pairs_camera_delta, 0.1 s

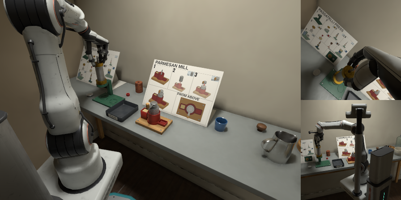R -320 -236 996, 1 86 51, 42 -47 78, 50, tips 22 30 177, 34 100 178, 9 101 178, -14 61 79, -31 60 72. Base. Camera 1388, -1 -86 -51

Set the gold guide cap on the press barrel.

position x=+0 y=+3 z=+0 rotation rx=-0.6 ry=+18.9 rz=+10.3 grip=-15 thumb thumb_x=+2 thumb_y=+20 thumb_z=-4 index index_x=-2 index_y=-11 index_z=-2 middle middle_x=+0 middle_y=-9 middle_z=-2 ring ring_x=+0 ring_y=+0 ring_z=+0 little little_x=+1 little_y=+0 little_z=+0
